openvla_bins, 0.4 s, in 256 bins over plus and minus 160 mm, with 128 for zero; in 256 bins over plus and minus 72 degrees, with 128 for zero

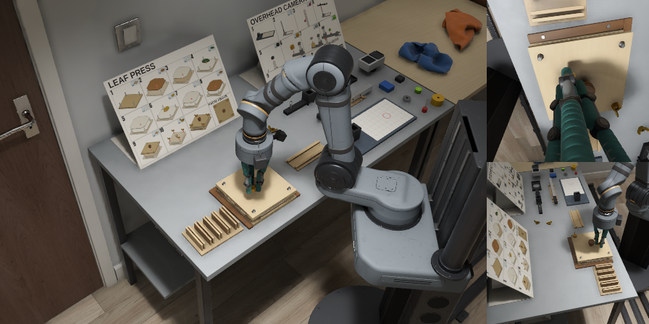R 28 70 1568, -1 70 72, -96 -20 18, 17. Base. Camera 2057, 1 -71 -71

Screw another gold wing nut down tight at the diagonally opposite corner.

129 159 109 128 100 101 19 128 128 128
